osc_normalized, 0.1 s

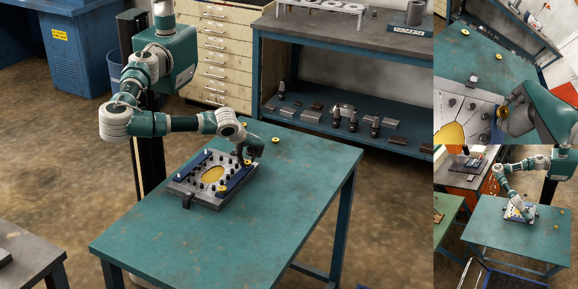R 466 -188 61, 0 0 -100, 38 92 0, 14, tips 14 26 124, 15 65 125, 6 45 63, -10 43 56, -22 42 51. Base. Camera 1051 -1426 993, -42 74 -53, 88 48 -3

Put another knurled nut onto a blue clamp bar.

[0.000, 0.000, 0.000, 0.002, -0.002, 0.308, 0.67, 0.000, -0.008, 0.002, 0.000, 0.006, 0.000, 0.000, 0.000, 0.000, 0.000, 0.000, 0.000, 0.000, 0.000, 0.000, 0.000, 0.000, 0.000]
